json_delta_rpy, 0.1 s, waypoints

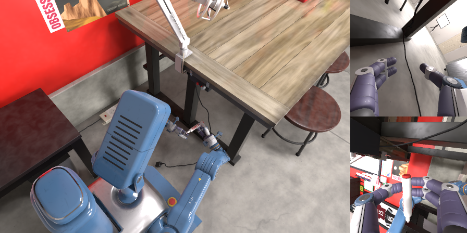R 614 93 405, 13 92 37, 25 33 -91, 11, tips 0 -17 131, 12 11 130, -12 10 130. L 629 189 120, 28 -90 -32, -56 -43 71, 49, tips 0 32 146, 12 -33 147, -12 -33 146. Camera -26 -311 1491, 43 40 -81, 71 -70 3

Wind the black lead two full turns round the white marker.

{"right": {"position": {"x": 0.6, "y": 0.7, "z": -0.2}, "rotation": {"roll": 0.2, "pitch": -0.2, "yaw": -0.3}, "grip": 0.00, "thumb": {"thumb_x": 0.0, "thumb_y": 24.2, "thumb_z": -17.3}, "index": {"index_x": 0.0, "index_y": -18.0, "index_z": -11.1}, "middle": {"middle_x": 0.0, "middle_y": -16.9, "middle_z": -10.0}}, "left": {"position": {"x": -7.0, "y": 22.8, "z": 9.0}, "grip": 0.37, "thumb": {"thumb_x": 0.0, "thumb_y": -0.9, "thumb_z": -0.2}, "index": {"index_x": 0.0, "index_y": 2.6, "index_z": 0.3}, "middle": {"middle_x": 0.0, "middle_y": 1.5, "middle_z": 0.3}}}
